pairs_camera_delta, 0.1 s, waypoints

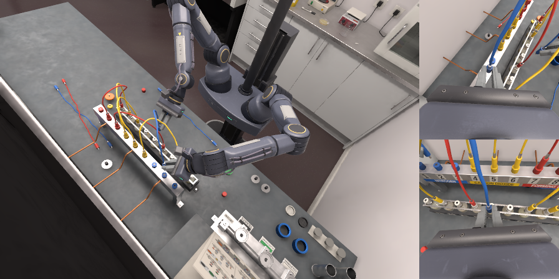R -215 -60 938, -50 84 23, -83 -54 16, 11. L -161 98 795, -79 12 60, 29 -79 54, 11. Base. Camera 956, 18 -52 -84

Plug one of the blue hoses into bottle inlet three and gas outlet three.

R: position x=-19 y=+23 z=+6 rotation rx=+1.2 ry=-1.0 rz=-1.0 grip=-11 | L: position x=-36 y=-14 z=+14 rotation rx=-0.9 ry=+0.9 rz=+0.2 grip=-11 | base forward=+0 left=-1 turn_left=+0.0
